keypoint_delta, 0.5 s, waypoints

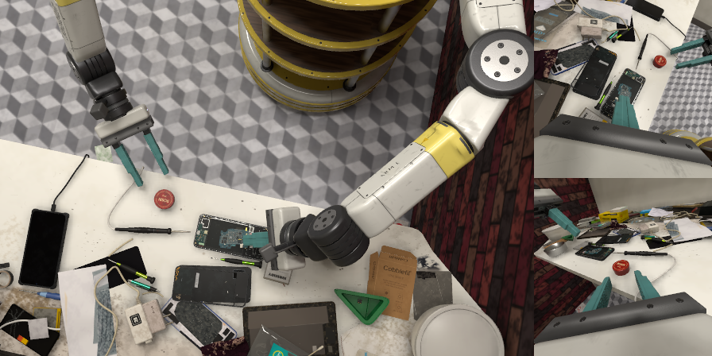R -252 1024 127, 39 41 -82, -90 0 -43, 50. L -31 964 -16, -56 83 -4, -10 -2 100, 0. Camera 1047, 0 99 12, 100 0 0

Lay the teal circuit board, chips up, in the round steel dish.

R500500500 L498538485500495547487495498
